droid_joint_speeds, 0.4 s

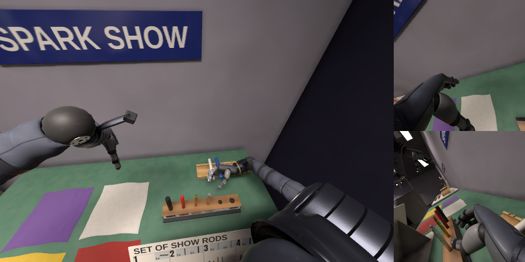R joints -3 45 -9 71 131 -80 -41, 370 -291 922, -36 86 -35, 89 43 15, 32, tips 15 23 124, 21 70 126, 4 71 125, -13 71 122, -27 72 110. L joints 89 28 -76 113 57 -98 79, 517 48 1204, 0 0 -100, -100 0 0, 96, tips 15 12 123, 21 -106 124, 4 -106 125, -13 -107 122, -28 -104 102. Torso joints 829. Base. Head -30 40. Camera 123 -43 1551, 66 -39 -64, -50 -86 0

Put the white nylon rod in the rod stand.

[0.21, 0.15, -0.06, 0.13, -0.30, 0.03, -0.14, 0.66, 0.000, 0.000, 0.000, 0.000, 0.000, 0.000, 0.000, 0.000, 0.000, 0.000, 0.000, 0.000, 0.000, 0.000, 0.000, 0.00, 0.00, 0.00, 0.00, 0.00, 0.00, 0.00, 0.00, 0.000, 0.000, 0.000, 0.000, 0.000, 0.000, 0.000, 0.000, 0.000, 0.000, 0.000, 0.000, 0.000, 0.000, 0.000, 0.000, 0.000, 0.000, 0.000, 0.00, 0.00]
